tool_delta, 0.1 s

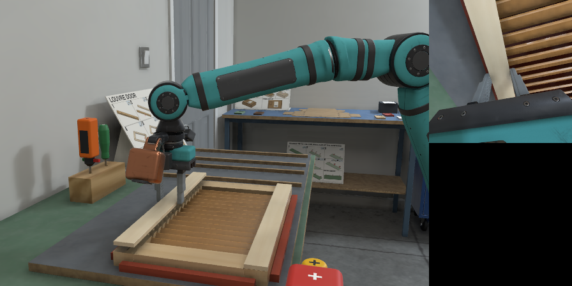R -102 313 915, 0 100 1, 97 0 -26, 39. Camera 387, 0 20 98, 100 0 0

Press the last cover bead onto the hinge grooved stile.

R502499499500500500461
